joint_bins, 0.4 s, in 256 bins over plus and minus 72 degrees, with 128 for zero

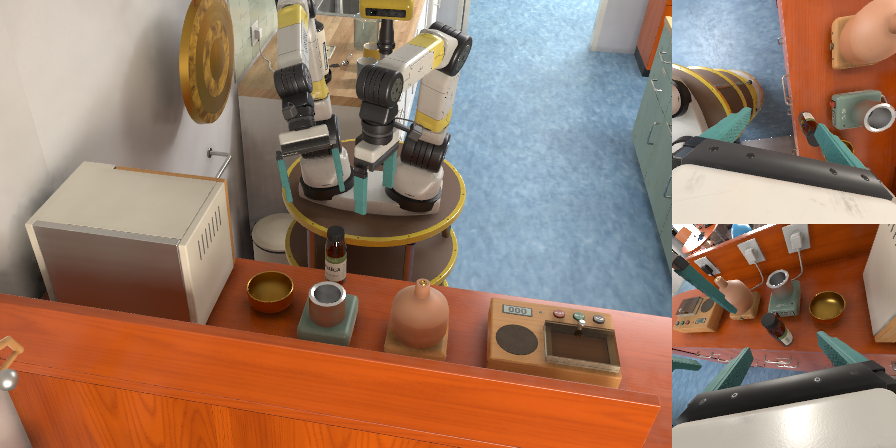R joints -11 -10 0 120 10 30 -12, 545 -62 190, 61 33 -72, 29 -94 -18, 110. L joints -7 17 13 74 -13 92 -91, 563 77 214, 0 0 -100, 93 -36 0, 110. Camera 1795 235 1070, -78 -16 -60, -20 98 1

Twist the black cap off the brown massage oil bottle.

128 131 138 154 130 71 123 255 128 141 140 119 121 128 73 255
